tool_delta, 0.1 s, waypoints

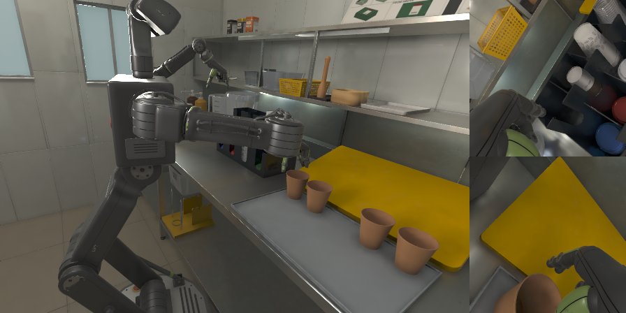R 263 378 911, 10 98 -14, 85 0 53, 96, tips 15 -12 123, 24 105 124, 6 106 125, -10 40 66, -21 39 59. L -78 131 1371, -3 99 17, -97 1 -24, 69, tips 15 12 123, 15 -101 125, 6 -43 74, -9 -41 66, -21 -39 59. Base. Camera 512, 2 36 93, 100 -6 0

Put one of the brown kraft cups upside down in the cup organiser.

R489504503500500500500t500500500i499500500m500500500r500500500l500501500 L500500500500501500501t500500500i500496498m500500500r500501499l501500499 B500500499
